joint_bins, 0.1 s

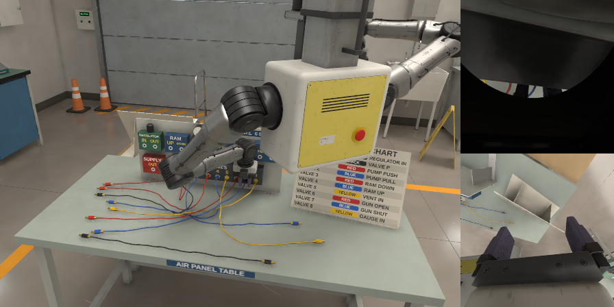R joints 8 114 8 127 119 -88 37, 325 -401 525, 0 0 -100, 0 -100 0, 94. L joints 38 25 -78 108 35 -84 42, 386 31 81, 17 -12 -98, -57 -82 0, 26. Torso joints 524. Base. Camera -765 652 828, 82 -39 -43, -42 -91 3

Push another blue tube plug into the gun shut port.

128 128 128 128 128 128 128 255 128 128 128 128 128 128 128 70 128 128 128 128
